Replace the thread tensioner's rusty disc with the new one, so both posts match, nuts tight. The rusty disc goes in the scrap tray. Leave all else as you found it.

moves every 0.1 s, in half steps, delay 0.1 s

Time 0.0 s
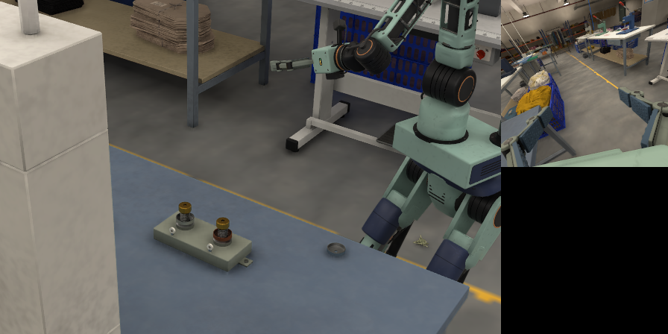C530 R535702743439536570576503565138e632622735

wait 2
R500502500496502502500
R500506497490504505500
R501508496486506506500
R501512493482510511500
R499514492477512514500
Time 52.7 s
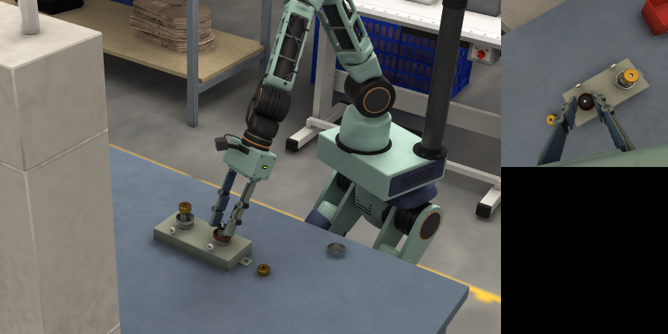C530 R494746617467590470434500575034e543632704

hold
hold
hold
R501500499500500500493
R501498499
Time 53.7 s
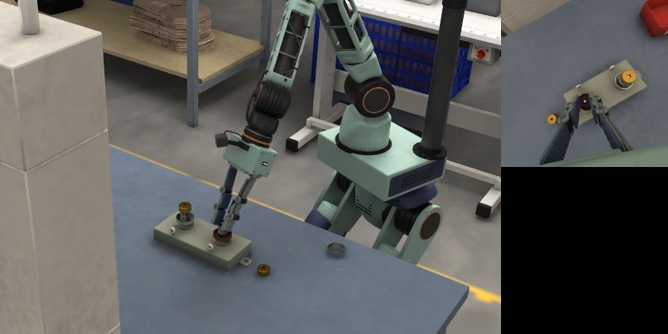C530 R494744617467590470434500575021e544631705

hold
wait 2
R501496499
R500490500
R501474501
R501462501
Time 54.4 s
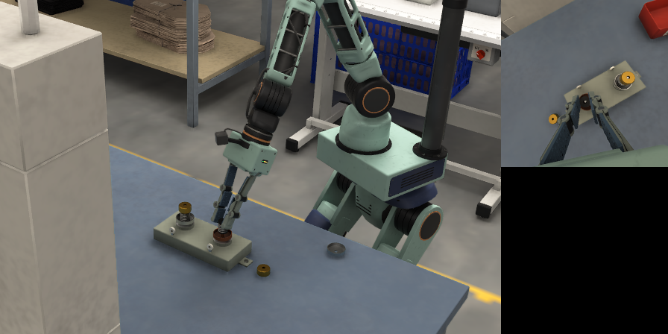C530 R494743617467590470434500575021e544631706

R501452499
R498450496
R491462486
R482480476
R474500461500498500500
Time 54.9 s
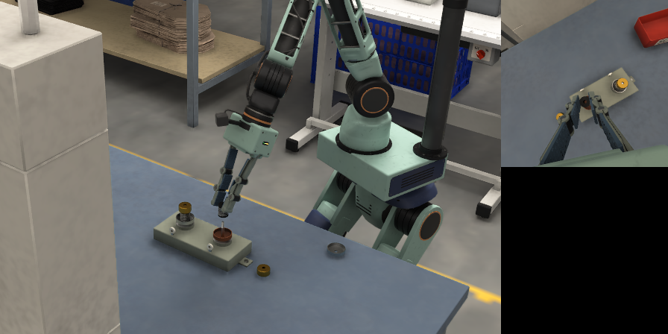C530 R494731615467589470434500575021e547629709

R467512452
R467524450
R467532452
R469540454499498501500
R473544458
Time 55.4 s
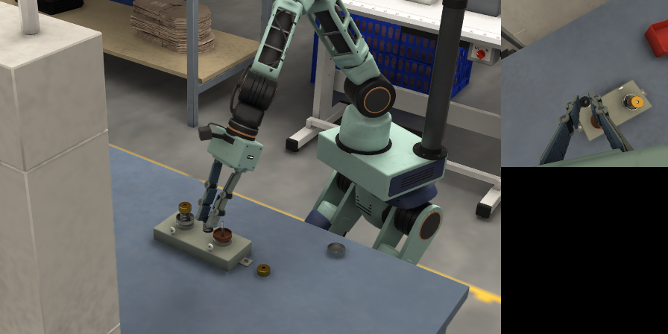C530 R486735603468590470433500574021e536637700

R477550463499498501500
R480554469
R486560480
R494560489
R498548496
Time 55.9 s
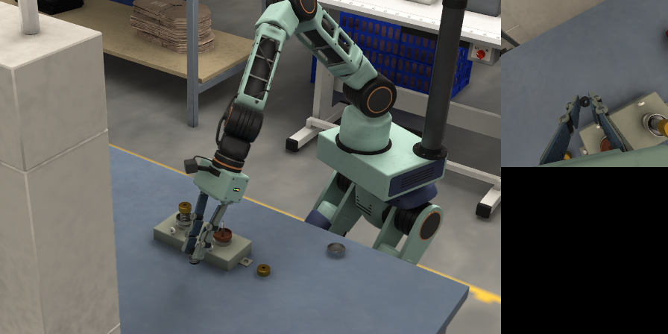C530 R480749594468590470432500573021e527647690

R500532500
R501516501
R501508501
hold
hold
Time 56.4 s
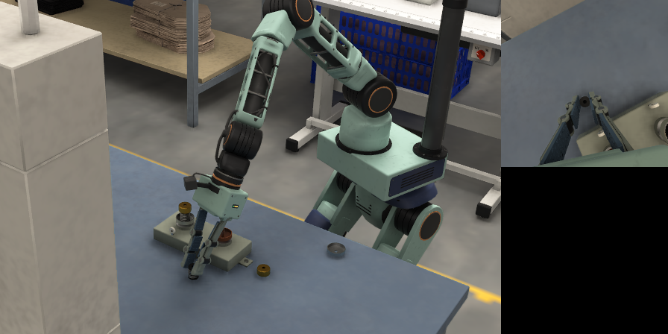C530 R480757594467589469432500573021e526649687

hold
R500500500500500500510
hold
hold
hold
R500496500
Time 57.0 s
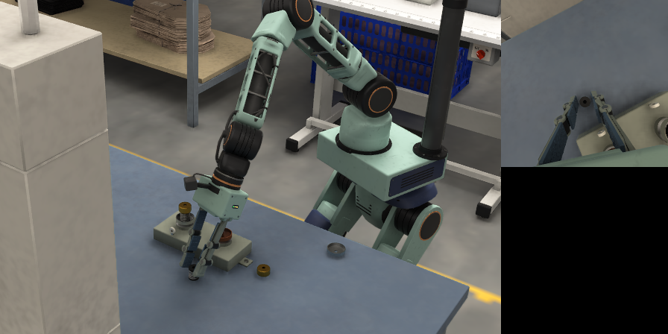C530 R480757594467589469432500573031e526649687

R500492500
R500478503
R502458504
R509440516499500501524
R523432534
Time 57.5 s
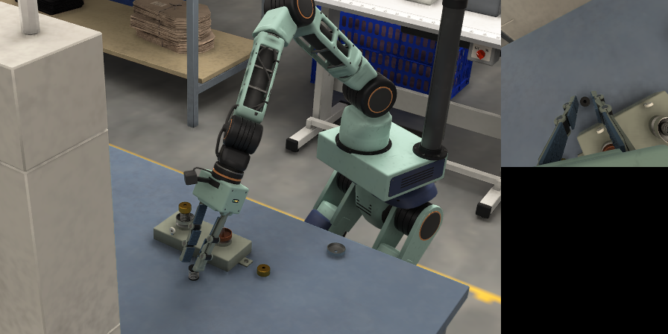C530 R480752594467589469432500573031e527647689

R534432555499502501500
R544440568499502501500
R547464574499502501500
R545492572499502501500
R536524556500502500500
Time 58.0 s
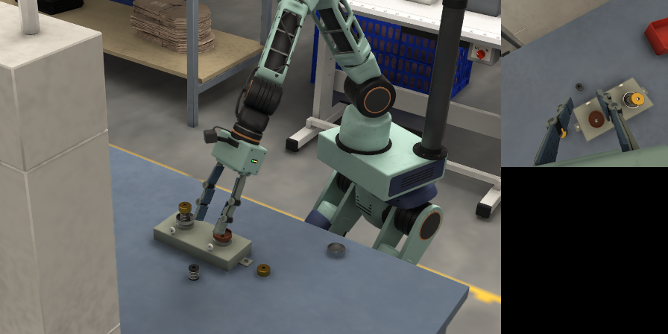C530 R489737609465588468433500574055e542633703

R522548533
R509558514
R503552503e479512481
R500532500e484510488
R500514500e493506493
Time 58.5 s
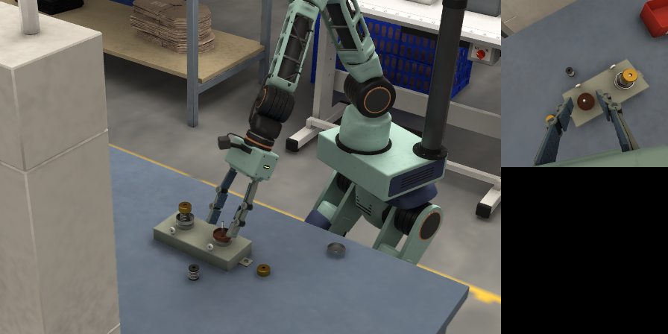C530 R495747617464588468433500575055e545631704

R500504500e499502499
hold
R500500500500500500481
R500500500
hold
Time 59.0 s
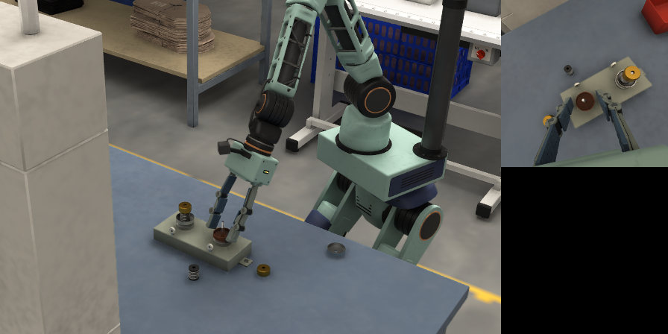C530 R495749617465588468434500575054e544632703

hold
hold
R500498500
R500494500500500500495
R500488500
R500484500
